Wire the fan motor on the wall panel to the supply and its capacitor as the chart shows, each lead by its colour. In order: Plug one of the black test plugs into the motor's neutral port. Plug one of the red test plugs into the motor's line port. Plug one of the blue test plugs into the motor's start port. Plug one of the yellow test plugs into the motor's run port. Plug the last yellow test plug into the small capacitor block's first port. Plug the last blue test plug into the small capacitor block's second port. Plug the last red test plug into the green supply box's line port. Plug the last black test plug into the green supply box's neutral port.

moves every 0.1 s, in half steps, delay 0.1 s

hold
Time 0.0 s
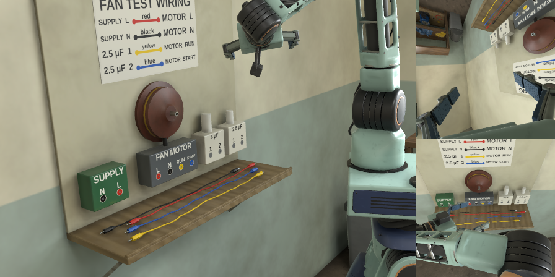C515 R530535565512529595401513508138e592485541

hold
R497502501
R495504503501500504500
R493504502504500508500
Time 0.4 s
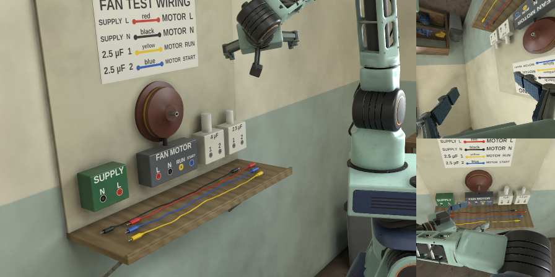C515 R529535564510529595401513507138e592485541

R490506503505502510500
R486510504504502512500
R484512505504500512500
R483514507506500515500
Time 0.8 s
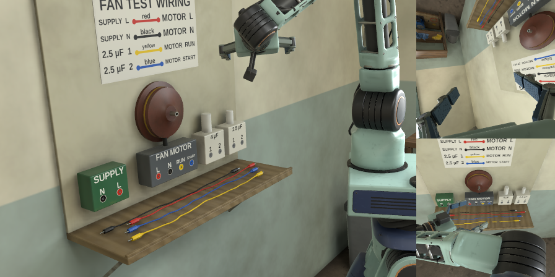C515 R527537565509527596400504508138e590485540

R478518507506500519500e480504495
R474522508506500521500e477504499
R472524514506500521500e476504496
R470528513503500522500e475504493
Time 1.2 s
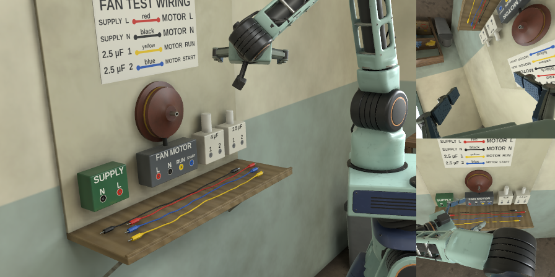C515 R522541567506523597401490509138e586486538

R470532515502500524500e473506497
R469538517502500524500e470508500
R468542519502498526500e467508504
R465548522499498527500e464508507
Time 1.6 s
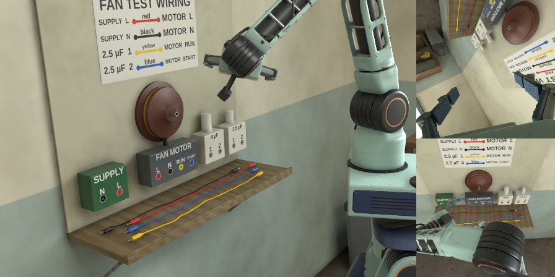C515 R515549570503521598405471509138e580488537

R466554524497500528500e462510512
R468558525495500528500e463512517
R469564528490500528500e462512523
R471568528488500530500e464510530
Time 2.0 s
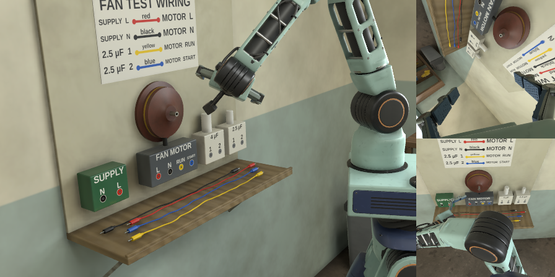C515 R507561576498524597413452510138e571490539

R474570527485502531500e465512534
R478574526483504530500e467514541
R481576525479504531500e469514548
R483574524476506532500e476512553
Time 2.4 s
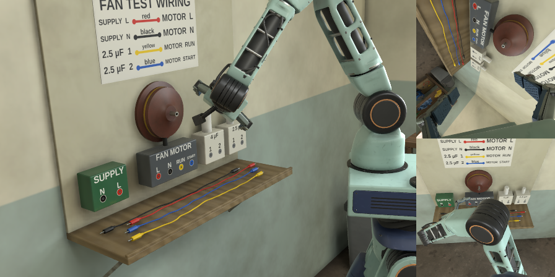C515 R502577582494533594427434518138e562493547

R487576521473510535500e478514558
R488572517473512535500e484516560
R489570513471514536500e490516566
R490564511468516538500e496514568
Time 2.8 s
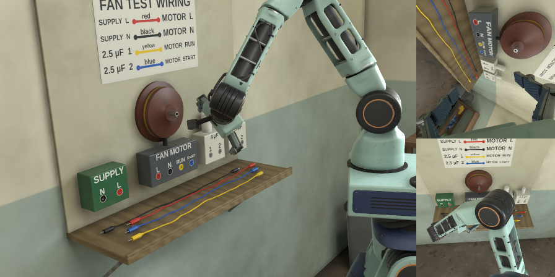C515 R499594586490549587449422538138e556497559

R491556508467518535500e504514569
R492552504466520537500e510516571
R491544501466522537500e514516570
R490534499466522537500e519514568
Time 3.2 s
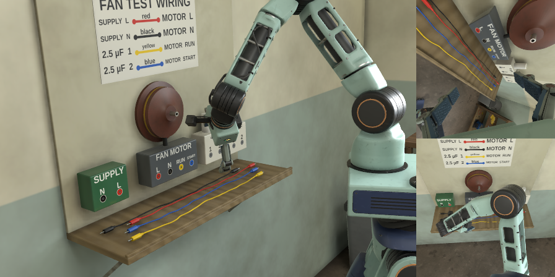C515 R497606587486565574479425562138e556501575

R488526498469524536500e523516567
R488520498469524536500e529516563
R486512497469524534500e535514558
R485502499470524532500e538514555
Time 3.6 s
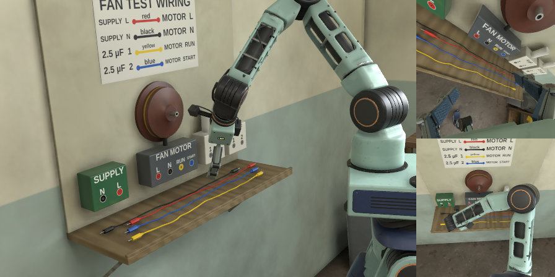C515 R494612587479577560512441580138e561504589

R485498499470524532500e539514552
R485492501473522531500e539514545
R487488502476522528500e539514541
R487484502478520526500e538512536
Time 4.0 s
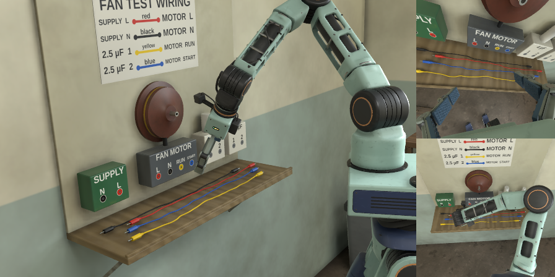C515 R491610586469583547539466585138e569507600

R488482504479518524500e536510529
R490482505482516521500e533510526
R490482505485514518500e528510522
R492484504487512514500e526508517
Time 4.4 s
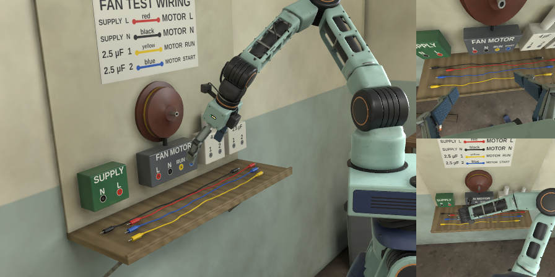C515 R489606587461583540555487582138e577510607

R494486504489510513500e523506514
R494488504492508510500e518504510
R495492502496506507500e512502508
R497496501496504505500
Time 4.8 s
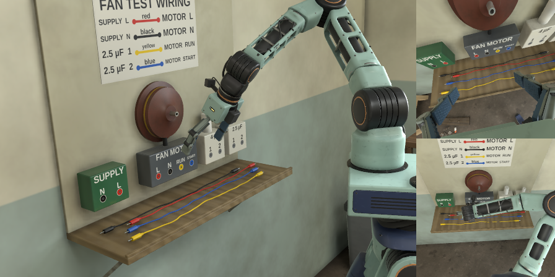C515 R487603588456582536562498578138e582511611

R500498500
hold
hold
E499500
E485502
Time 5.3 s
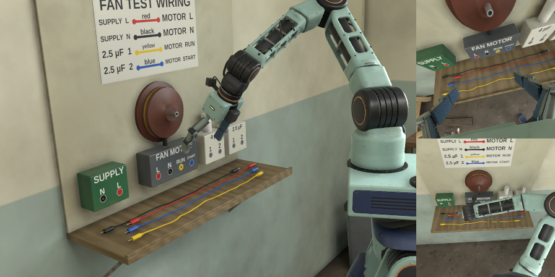C515 R487603588455582536563500578138e583512611

E458507
E424512
E393517
E372520
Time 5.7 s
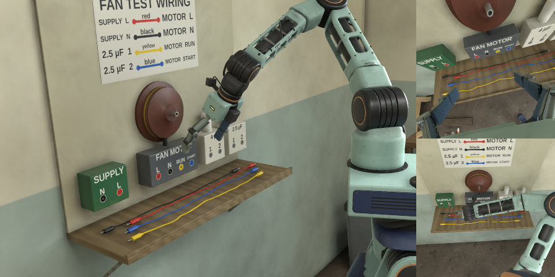C515 R487603588455582536563500578138e583512611

E365521
E373520
E395516
E428511
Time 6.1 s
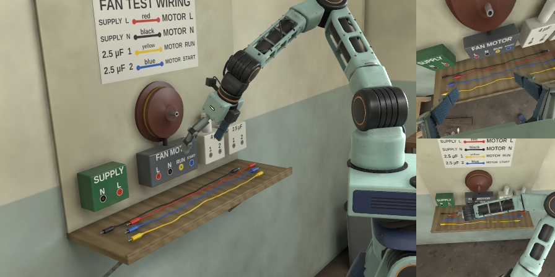C515 R487603588455582536563500578138e583512611

hold
hold
hold
hold
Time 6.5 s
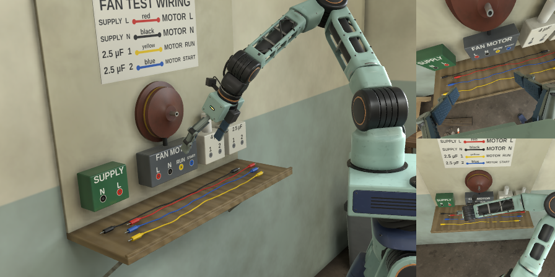C515 R487603588455582536563500578138e583512611

hold
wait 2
R505508514500506500460
R509516533501514502460
R516526555501522502460
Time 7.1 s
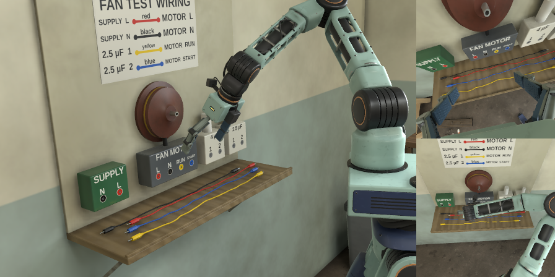C515 R488604590456582537565500576136e583512611

R521534569501530502460e499508508
R525538578502534503460e495514514
R526538580502534503460e495516514
R527538580502536503460e491518514
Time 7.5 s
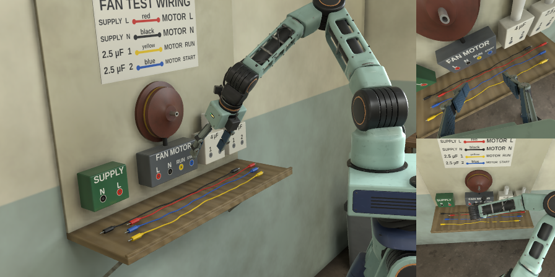C515 R493612606464581547581501559084e583513613

R526540583504536502460e489522516
R524540579504534502465e489526518
R527540580502536503500e490528520
R525538578502536503500e491530522
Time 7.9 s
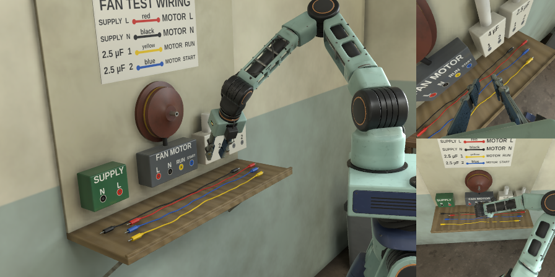C515 R499621624477579557594502535028e581518617

R525538581502534503500e491532522
R525540581501534502500e491534522
R526538580501534502500e488538521
R523538578502534503500e488538521
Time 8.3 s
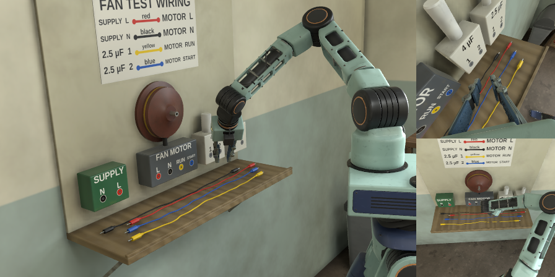C515 R504629642492578562600503509028e579526622

R523540578502534503500e487540519
R523546575504534502500e485546521
R521548566504532502500e484550519
R514542547502526503500
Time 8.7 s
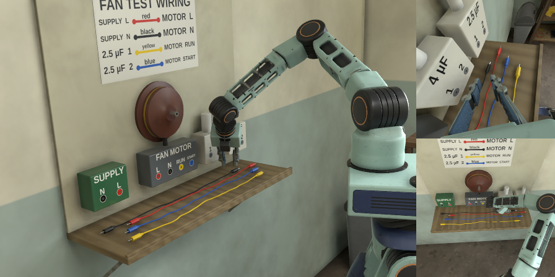C515 R510639659507577563598505482028e577535626

R507532527502516503500
R504516512501508502500
hold
hold
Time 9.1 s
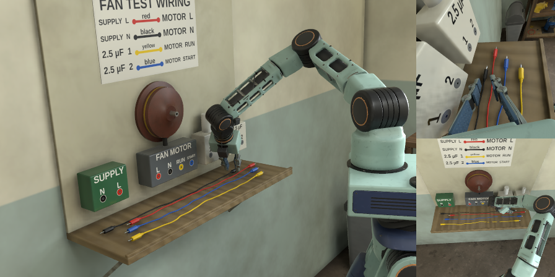C515 R511645664514577563596507471028e574542629

hold
R502504506
R503508515502498499500
R507514522503498500500
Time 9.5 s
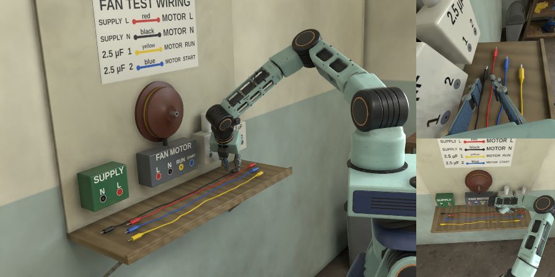C515 R512645665513577563596507472028e574542629

R506518525503498500500
R507516522
R503512515501498502500
R504510512
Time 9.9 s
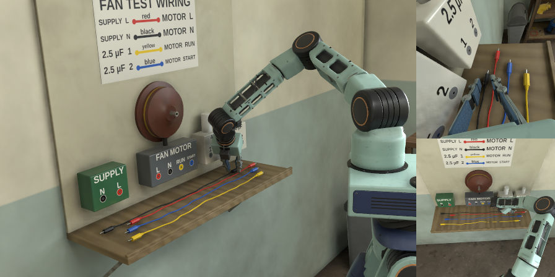C515 R513648669512576564596507473028e574544630

R502510509500500500472
hold
hold
hold
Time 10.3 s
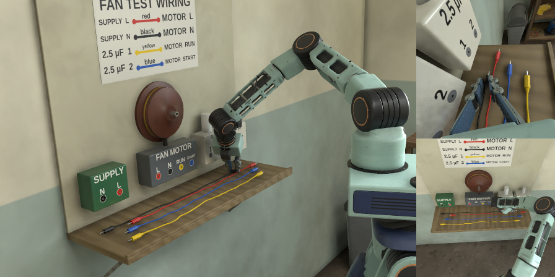C515 R513648670513575565596507473015e575544630

R500508503
hold
hold
hold
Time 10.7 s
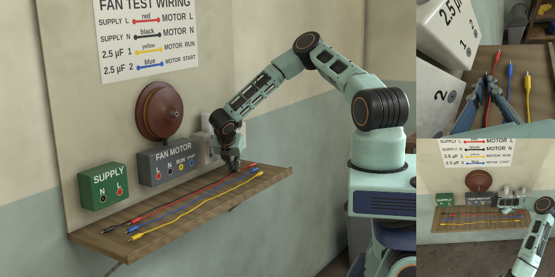C515 R513648671512575565596507473012e575544630

hold
hold
R496498491
R491486474498498501500e500490497
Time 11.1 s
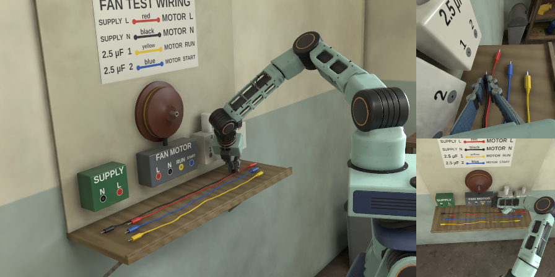C515 R513648670512575565596507473012e575544630

R483468450500490500500e501478492
R480458433502482499500e498464484
R478464429500474497500e500462483
R475474432500468497500e504466485
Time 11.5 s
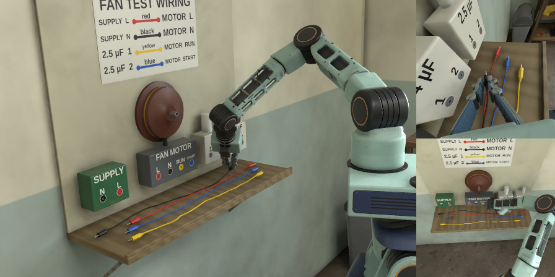C515 R509641659505575566598507484012e575539628

R474478435500464497500e505470486
R473478433500462497500e508470487
R474480435499464498500e508472487
R474478435500464497500e508472487
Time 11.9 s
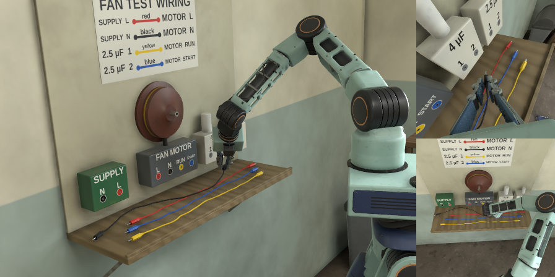C515 R504636644489575566599505511012e576532624

R476480433500464497500
R473480436499464498500
R467482438499462498500
R462484441500462497500
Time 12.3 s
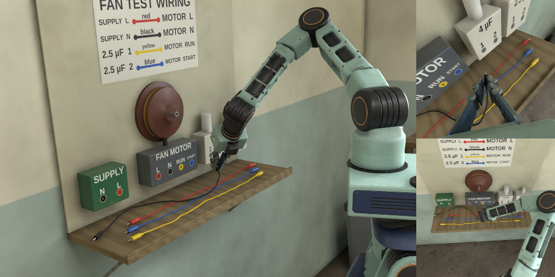C515 R498632629472575560592504538012e577526621

R456488443500462497500e495494494
R451492447499464498500
R451492447499464498500
R449490448502464499500
